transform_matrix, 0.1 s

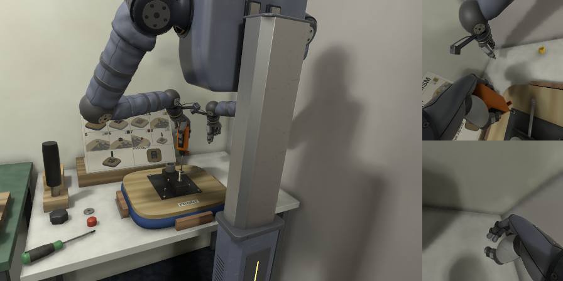R 578 -245 151, 0 0 -100, 81 -58 0, 16, tips 15 31 124, 24 63 125, 6 62 125, -10 40 66, -21 40 59. L 429 -29 220, -3 -2 -100, -71 70 1, 36, tips 12 -21 124, 22 -71 125, 5 -72 126, -13 -68 122, -28 -68 109. Base. Camera -580 407 589, 82 -47 -31, -47 -88 8
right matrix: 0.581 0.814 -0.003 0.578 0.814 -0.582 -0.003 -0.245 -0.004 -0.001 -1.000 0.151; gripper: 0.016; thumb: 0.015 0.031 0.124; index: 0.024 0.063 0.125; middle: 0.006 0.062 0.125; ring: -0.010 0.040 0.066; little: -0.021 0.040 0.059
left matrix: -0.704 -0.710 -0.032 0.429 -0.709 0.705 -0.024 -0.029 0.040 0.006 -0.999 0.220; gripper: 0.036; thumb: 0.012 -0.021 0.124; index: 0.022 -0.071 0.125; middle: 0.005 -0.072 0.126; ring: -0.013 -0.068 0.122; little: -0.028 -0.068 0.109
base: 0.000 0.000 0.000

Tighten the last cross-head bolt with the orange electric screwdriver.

right matrix: 0.581 0.814 -0.002 0.578 0.814 -0.581 -0.004 -0.245 -0.004 0.000 -1.000 0.151; thumb: 0.015 0.030 0.124
left matrix: -0.633 -0.774 -0.030 0.429 -0.773 0.634 -0.027 -0.030 0.040 0.006 -0.999 0.225; gripper: 0.021; thumb: 0.009 -0.063 0.106; index: 0.020 -0.047 0.117; middle: 0.005 -0.060 0.122; ring: -0.012 -0.059 0.119
